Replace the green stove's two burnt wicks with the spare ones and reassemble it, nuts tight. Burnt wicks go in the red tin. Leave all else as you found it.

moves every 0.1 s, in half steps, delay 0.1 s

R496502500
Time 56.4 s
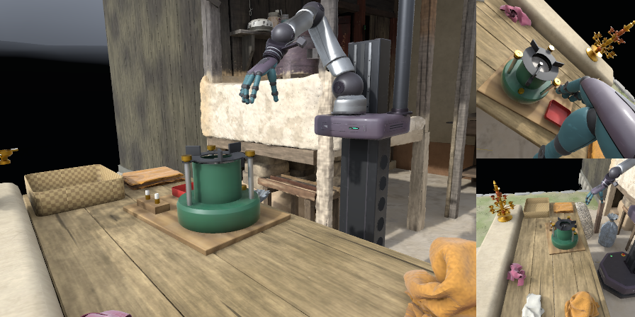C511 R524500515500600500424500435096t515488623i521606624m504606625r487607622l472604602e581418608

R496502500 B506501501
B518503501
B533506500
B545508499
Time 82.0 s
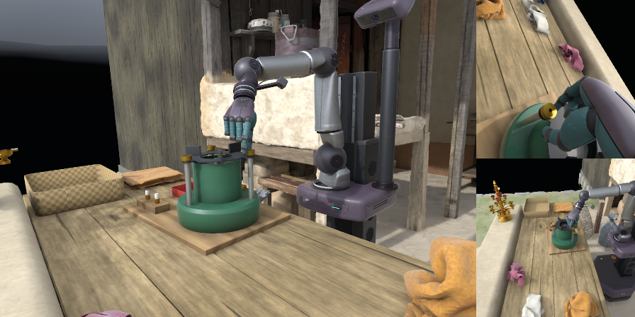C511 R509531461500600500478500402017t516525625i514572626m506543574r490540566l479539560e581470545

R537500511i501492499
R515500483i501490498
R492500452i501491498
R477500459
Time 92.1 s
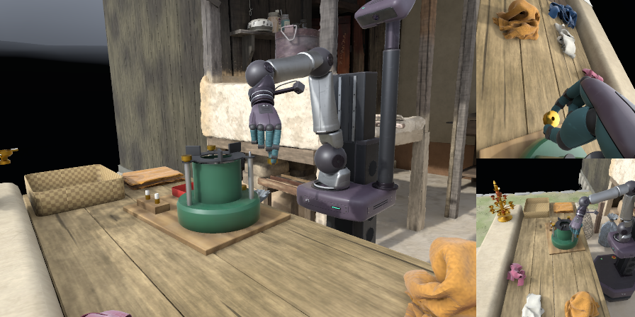C511 R525540446500600500498500400010t516529624i515564625m507545563r490542556l478542551e575471542

R536616475500520500500
R528618482500516500500
R522618486497512501500t500511497i502489497r500501500
R515608492
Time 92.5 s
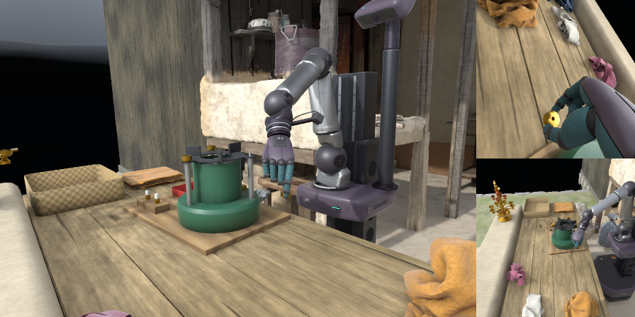C511 R531561442501600500486500401010t516529624i515564625m507545563r490542556l478542551e569472539

R509596495499504502500
R504572500500502500500
R502552501
R501526503
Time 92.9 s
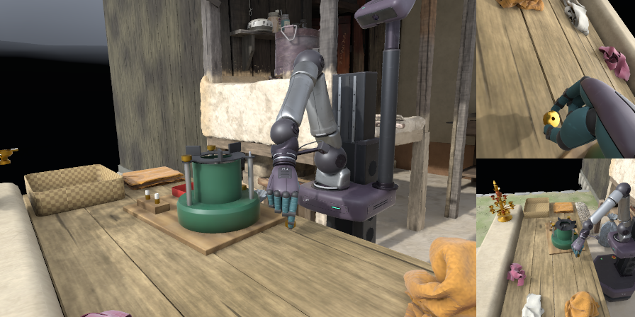C511 R532577440500600500484500401010t515529624i516564625m507545563r490543556l478542551e562474534

R501510503
hold
hold
Rt500506499i500495499
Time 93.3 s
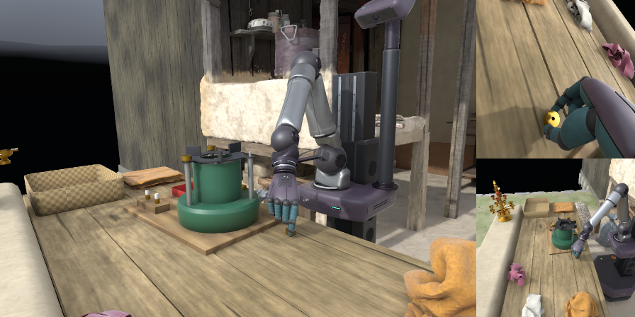C511 R532579440500600500484500401010t515529624i516564625m507545563r490543556l478542551e561474533

Rt500499500i500499500
Rt500498500i500502500
R501494503t500496500i500504500
R499476502t500496500i500505500
R498452504500502500500t500496500i500503500m500500501r500500501l500500501
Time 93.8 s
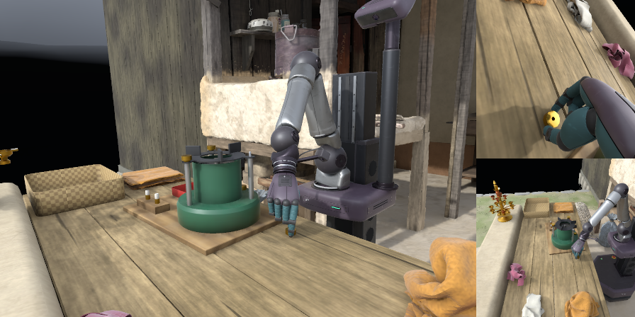C511 R532579440500600500484500401015t515526624i515568625m507545563r490543556l478542551e562474534

R496418503500504500500i500502500m500499505r500498503l500499504
R491392505500506500500m500500506r500497504l501497504
R482376505500512500500m500500506r500498507l500499504
R473372505500518500500t500499500m500500506
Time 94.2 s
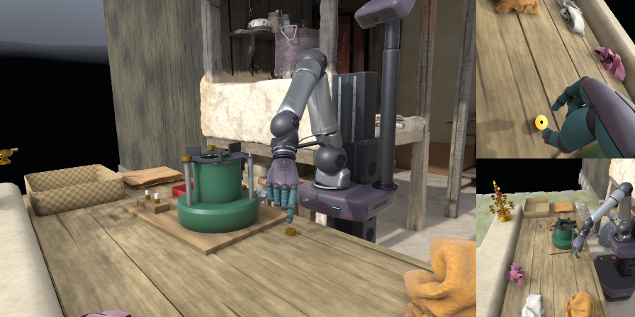C511 R531564441500600500481500402019t515523624i515570625m507544568r490541560l478540554e571471538

R464374507500526500500r500500504l500500502
R454380509500534500500r500500502
R447394510500540500500m499500502r500500502l500500502
R439408511500542500500l500500502
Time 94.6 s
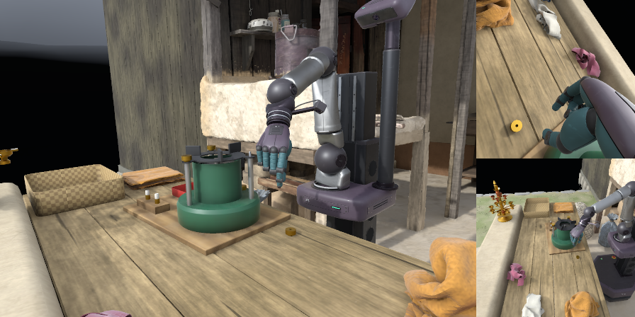C511 R525543442500600500465500406020t515522624i515571625m507544573r490540565l478539557e578470541

R437424512500544500500m500500501
R437436512499544502500i499501500l501499502
R437448512499546502500
R438456511500546500500
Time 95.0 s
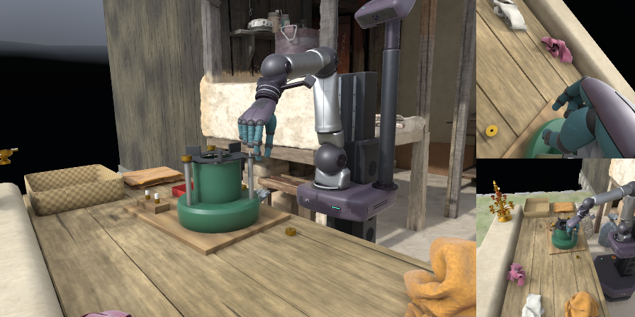C511 R514530443500600500441500419020t515522624i515571625m506544574r490540566l479539559e577470540

R435464512500546500500
R435470512500546500500
R437476512499546502500
R437480512499546502500
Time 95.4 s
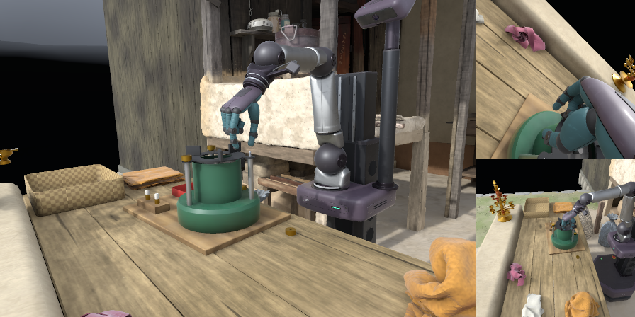C511 R502523445500600500421500439020t515522624i515572625m507544574r490540566l479539560e573471537

R437484512499544502500e464510474
R437488512500544500500
R437492512500544500500
R438494511500546500500
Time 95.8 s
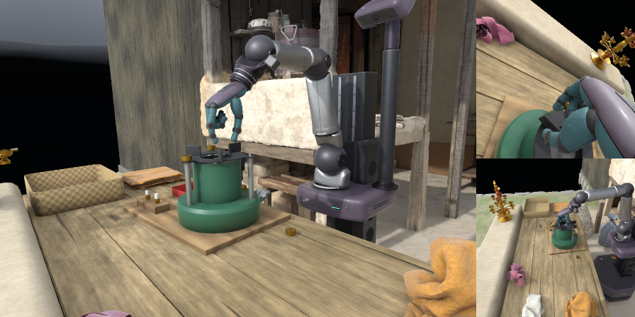C511 R491521447500600500407500462020t515522624i515572625m507544574r490540566l479539560e567473532

R438500511500546500500
R437504512500546500500
R437510512500544500500
R438514511501544503500
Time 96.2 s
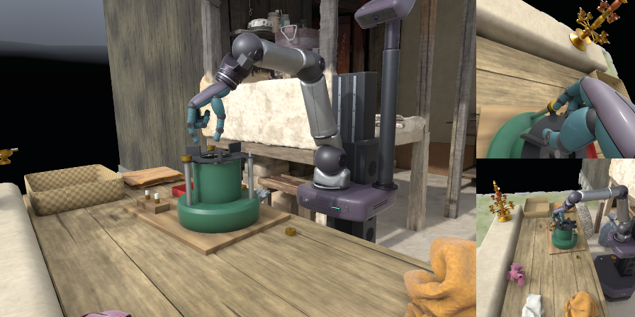C511 R480521449501600500401500490020t515522624i515572625m507544574r490540566l479539560e560477524

R445522510501540503500
R456526510500532500500
R472520507500520500500
hold
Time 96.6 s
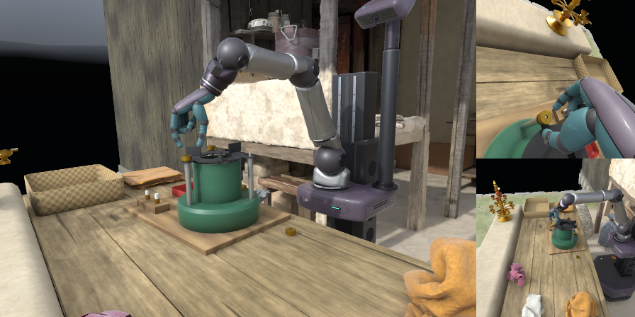C511 R470525450500600500401500513020t515522624i515572625m507544574r490540566l479539560e554481518

hold
hold
R501510503
R499522502
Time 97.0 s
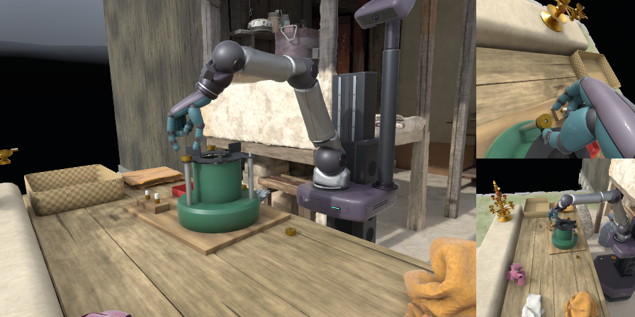C511 R469526450500600500401500515020t515522624i515572625m507544574r490540566l479539560e554481517

R499530502
R499530502
R501520503
hold
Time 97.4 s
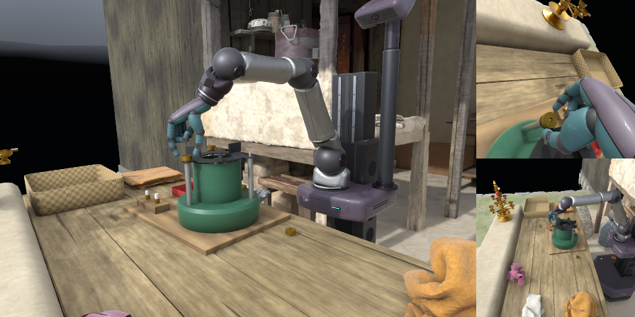C511 R469531450500600500401500515020t515522624i515572625m507544574r490540566l479539560e554481517

hold
hold
R501500503t500504500i500494500
hold
R501500503t500504500i500494500
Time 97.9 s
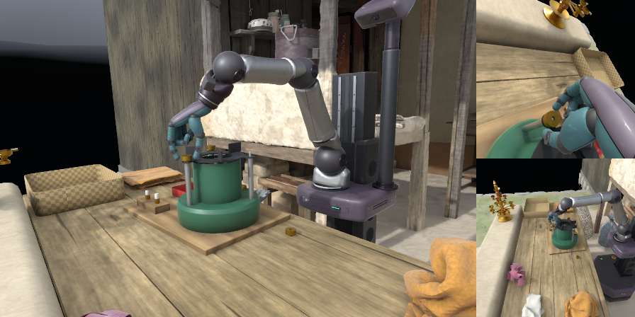C511 R469532450500600500401500515017t515524624i515569626m507544574r490540566l479539560e554481517

Rt500504500i500494500
Ri500499500
Rt500499500i500497499
Rt500505499i501491498m500500499r500500499l500500499
Rt501512497i502485496m500500497r500500497l500500497
Rt501517495i503481494l501500497
R502500501m500500497r500500497
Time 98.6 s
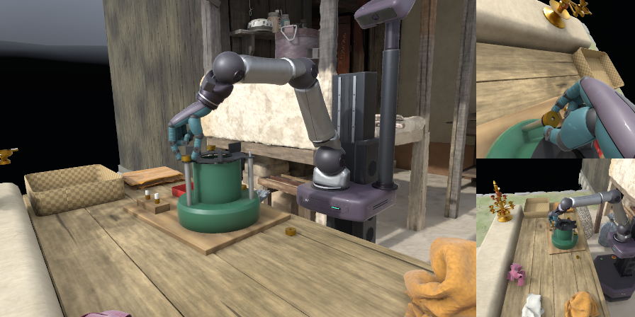C511 R469532451500600500401500515011t515528624i515564626m507544572r490540564l479539557e554481517

Rt501516495i503481494m500500497r500500497l501501497
Rm500500497
Rt501511497i502487496m500500497r500500497l500500498
Rt500507499i501491498m500500497r500500497l500500498
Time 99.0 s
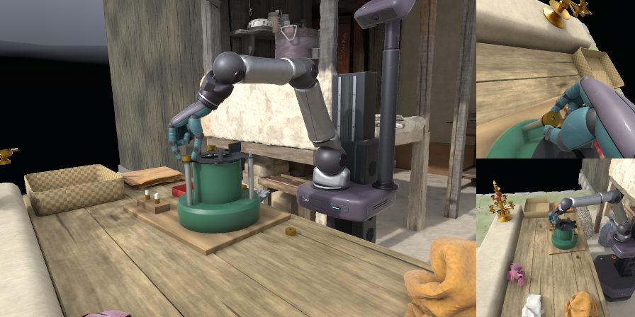C511 R469532450500600500401500515011t515528624i515564626m507544569r491540561l479540555e554481517

Rm500500497l500500498
R502500501m500500497r499501498l500501498
Rt501508498m500500497
hold
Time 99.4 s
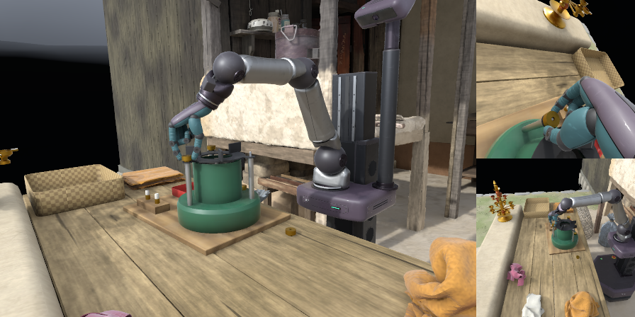C511 R469532450500600500401500515012t515527624i515564626m507544565r490541558l479540552e554481517

Rt501510498i502489497m500501499r500501499l500501499
Rt501511497i502488496m500501499
R501500503500480500500t501514496i502485495r500501499l500501499
R501500503500444500500t502516496i503484495r500501499
R501500503500412500500t502517495i503482494
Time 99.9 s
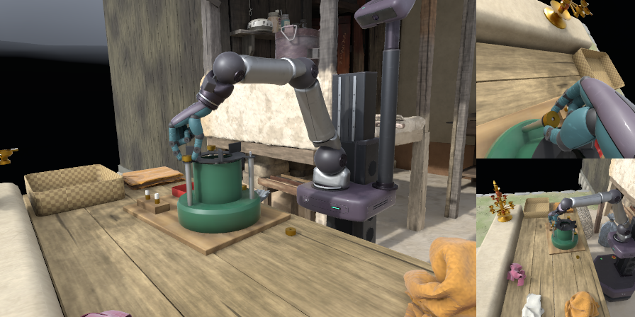C511 R469532450500600500400500508011t515528624i515564625m507545563r490542557l478541551e555480520

R501500503500396500500r500501499
R501500503500390500500
R501500503498388499500e452506570
R501500503498388499500
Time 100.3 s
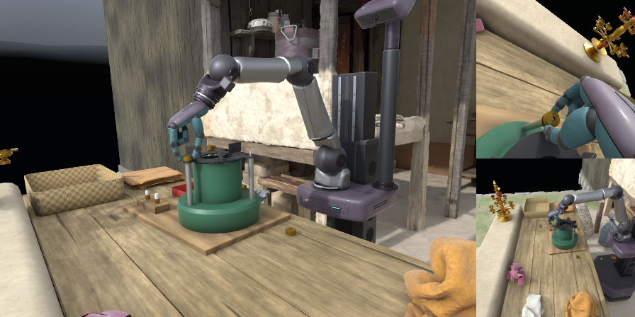C511 R469532450500600501414501449011t515528624i515564625m507545563r490543556l478542551e552478532

R500500504498388499500
R500500504497408501500
R500500504497444501500
R500500504498476499500
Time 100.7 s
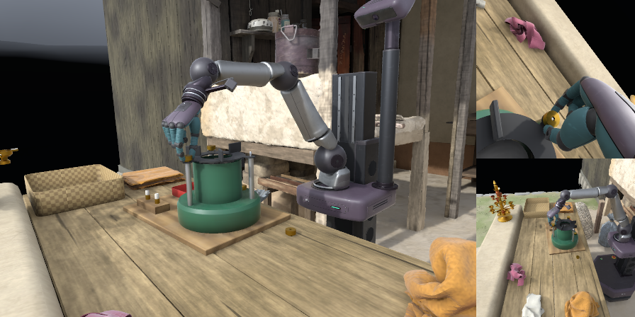C511 R469532450499600500459500409011t516528624i515564625m507545563r490543556l478542551e540483539

hold
hold
hold
Rt500508498i501491498
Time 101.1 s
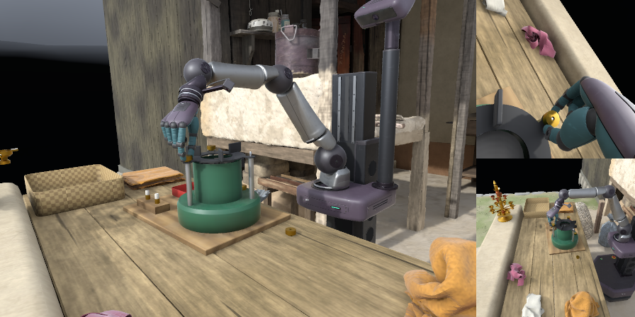C511 R469532450500600500465500407012t516528624i515565626m507545563r490543556l478542551e539484540

R501498503t500499500i500499500
Rt500498500i500502500
Rt500498500
hold
R499498502
R492498498t500501500
R483498494
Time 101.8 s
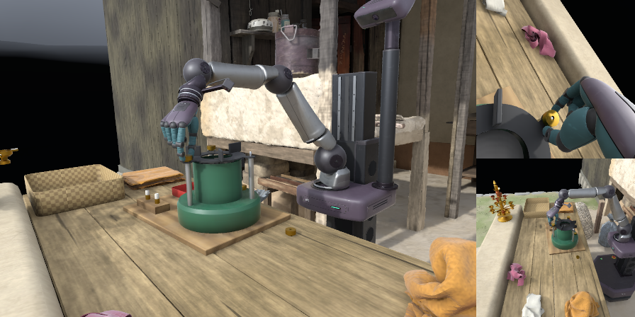C511 R469532450500600500464500407015t516526624i515566626m507545563r490543556l478542551e538484539

R472498485
R470498484
R491498515
R515498549t501505499
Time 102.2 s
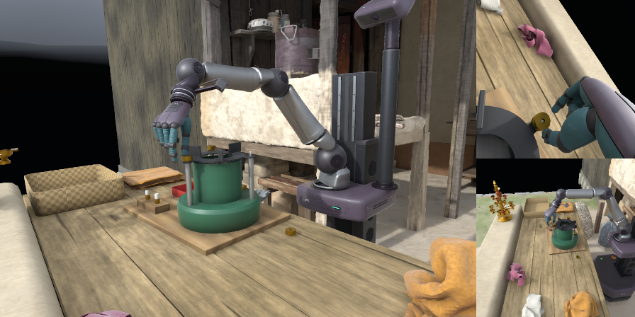C511 R464532449500600500464500407016t515525624i515566626m507545563r490543556l478542551e535487537

R528496544t501504499
R527496513t500501500i500501500m500499505r500498503l500499501
R526500486t499499501m500499507r500497503l501498505
R534500483r500497503
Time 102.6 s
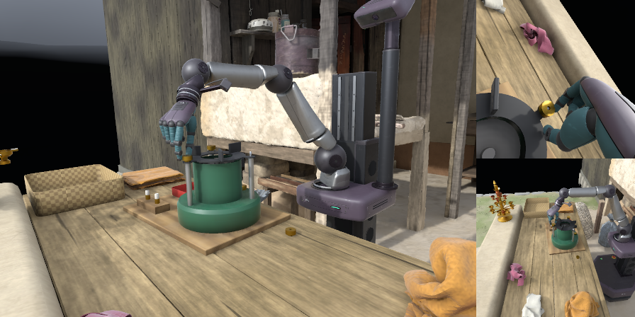C511 R468532453500600500464500407014t516527624i514570626m507544567r490541558l478540553e539483541

R544498496t500499500i501497499m500500502r500500502
R541498506m500500501r500500502
R517498482i502491499
R488498455i502490498r500501501
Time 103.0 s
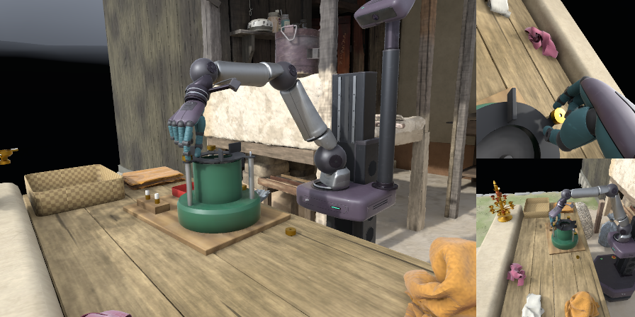C511 R474532452500600500464499407016t516526624i515571626m507544570r490540561l479540556e543481542

R474500461i501492498r500501501
R476500491i499500500m499500502r500500502l500500502
R477498516t499501500i499503501e482512505
R469500519t496503500r500500502
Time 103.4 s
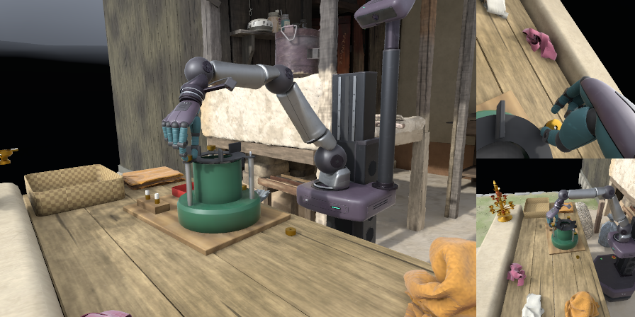C511 R470532448500600500464500407016t519524625i515566625m506544571r490540563l479539557e538484538

R460500506m500500501
R460500497t494505499
R486500520t495508498
R515498549t498508498
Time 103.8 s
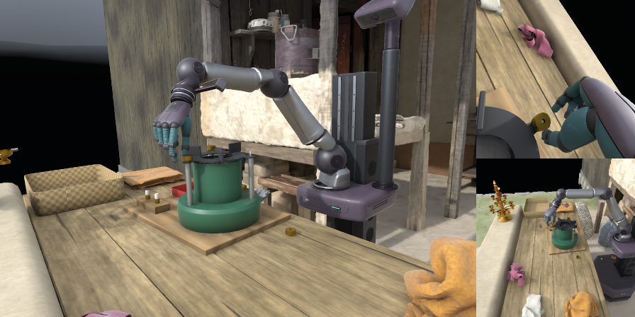C511 R464532449501600500464500407014t514526624i515567625m506544572r490540564l479540558e534488537

R528494544t501502500m500500501r500500501l500500501
R526496515t502499501r500500502
R526500486t502498501m500500502
R534500483m500500501
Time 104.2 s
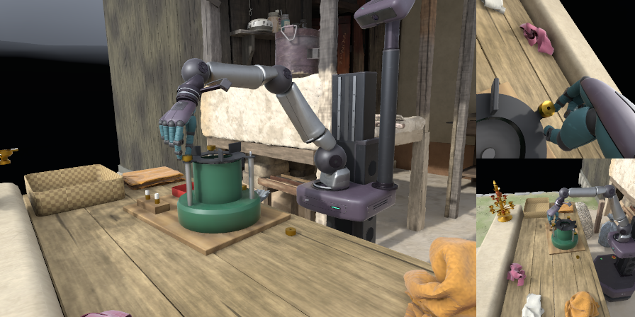C511 R468532453500600500464499407014t515527624i514570626m506543573r490540565l478540559e539484541

R544500496i501497500
R543498507
R517498483i501492499
R488498455i501490498
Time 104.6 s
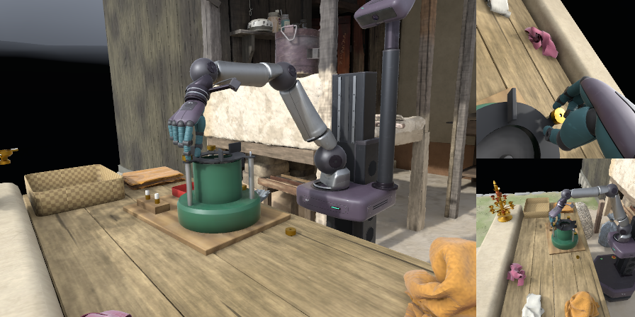C511 R474531452500600500464499407015t515527625i515571626m506543574r490540566l478540559e543481542

R474502461i501492498
R476500491i500499500
R474498517i499502501
R467498518t497503499i499503501
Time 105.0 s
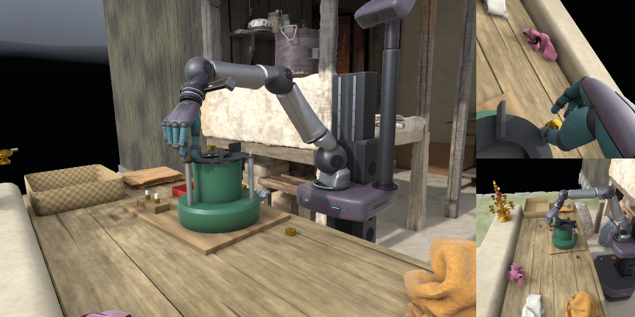C511 R470532448500600500465500406015t519524625i515566625m506543574r490540566l478540559e538485538

R460500506t495503499
R461500497t494505499
R485500522t495508499
R515498549t498508499
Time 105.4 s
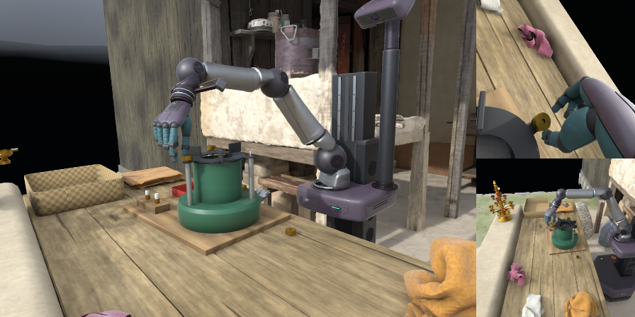C511 R464532449501600500464500407015t514526624i515567626m506543574r490540566l478540559e535487537

R528494544t500502500l500499501
R527496513t502499500
R526500488m500500501
R534500483
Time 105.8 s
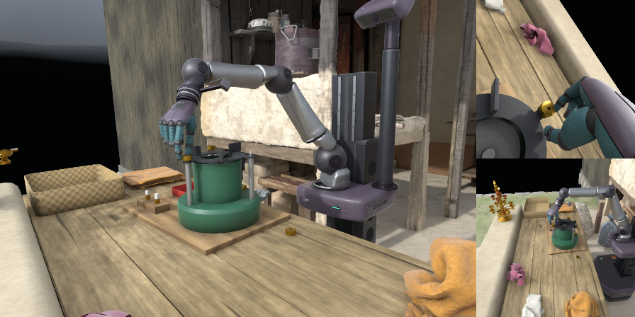C511 R468532453500600500464499407014t515527624i514569626m506543574r490540566l478539560e539484541

R543500498
R543498507i501495499
R517498483i502492498
R488498455i502489498
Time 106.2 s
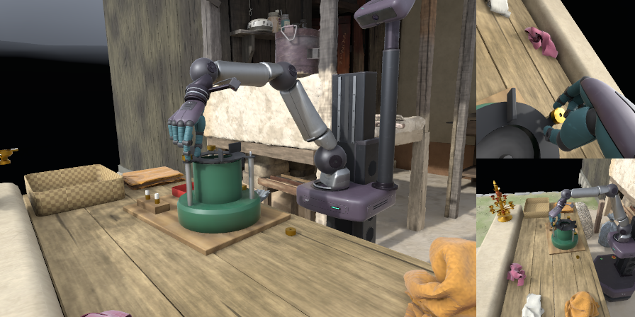C511 R474531452500600500464499407015t515527624i515571626m506543575r490540566l478539560e543481542

R475502460i501491498
R476500489i500499500
R475498515t499501500i499503501
R469498519
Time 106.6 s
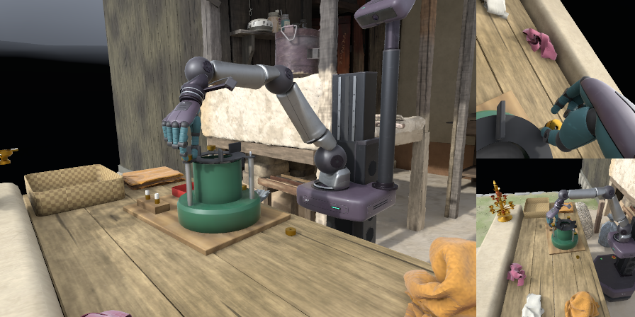C511 R470531448500600500464500407015t519524625i516565625m506543575r490540566l478539560e538485538

R460500506t495503499
R461500497t494506499
R486500520t495508499e491506514
R514498551t498508499e520482542
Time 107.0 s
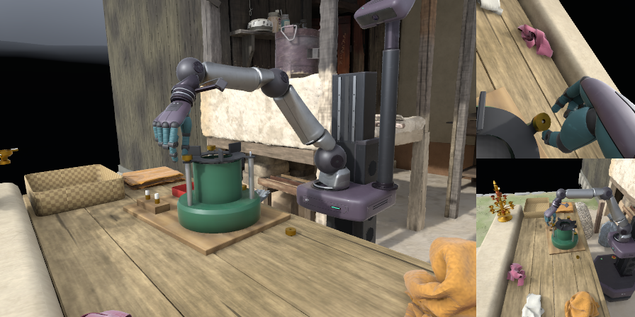C511 R464532449500600500464500407014t513526624i515567625m506543575r490540566l478539560e535487537

R527496546t501502500e528476540
R527496513t502499500
R526500486t502498500
R534500483
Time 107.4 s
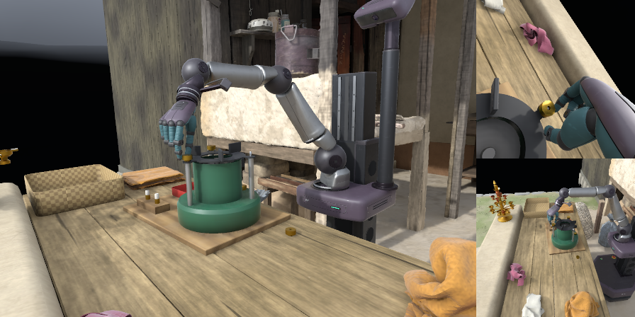C511 R468531453500600500464500407014t514527624i514569626m506543575r490540566l478539560e539484542

R544500496
R543498507i501495499
R517498483i501492499
R488498455i501490498
